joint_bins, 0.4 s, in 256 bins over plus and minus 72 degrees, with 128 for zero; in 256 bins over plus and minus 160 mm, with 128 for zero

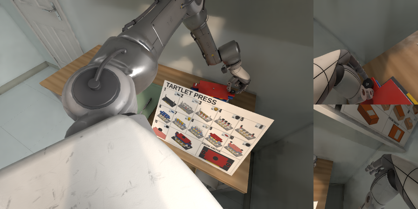R joints 107 49 -56 93 -100 101 -115, 573 -42 542, 0 0 -100, 100 0 0, 104, tips 9 -10 133, 25 112 135, 7 113 135, -11 113 131. L joints 94 54 -138 80 21 23 76, 723 254 119, 1 0 -100, -55 84 -1, 13, tips 15 -30 134, 16 -69 135, 7 -48 68, -11 -47 60. Torso joints 761. Base. Head 58 53. Camera 96 64 651, 32 51 -80, 84 -54 0

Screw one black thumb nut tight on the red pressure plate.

129 128 128 128 129 128 128 255 128 128 128 128 128 128 128 128 128 128 128 128 110 114 150 74 87 197 108 0 128 133 130 128 124 129 128 128 128 128 128 128 127 128 128 128 128 128
